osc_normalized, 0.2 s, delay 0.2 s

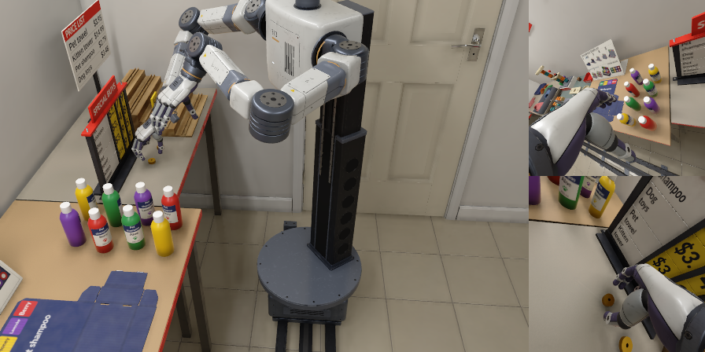R 497 -348 824, 0 0 -100, 100 -3 0, 54, tips 15 12 125, 24 81 125, 7 82 125, -10 40 66, -21 39 59. L 502 13 1148, 0 0 -100, -100 0 0, 96, tips 15 12 123, 21 -106 124, 4 -106 125, -13 -107 122, -28 -104 102. Base. Camera 884 1160 1855, -40 -69 -61, -86 52 -2

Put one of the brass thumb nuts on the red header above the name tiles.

[0.002, -0.010, -0.093, 0.000, 0.000, 0.000, 0.17, 0.001, 0.015, 0.000, 0.000, -0.017, 0.000, 0.000, -0.023, 0.000, 0.000, 0.000, 0.000, 0.000, 0.000, 0.000, 0.000, 0.000, 0.000, 0.000, 0.000, 0.000, -1.00, 0.000, 0.000, 0.000, 0.000, 0.000, 0.000, 0.000, 0.000, 0.000, 0.000, 0.000, 0.000, 0.000, 0.000, 0.000, 0.000, 0.000, 0.000]
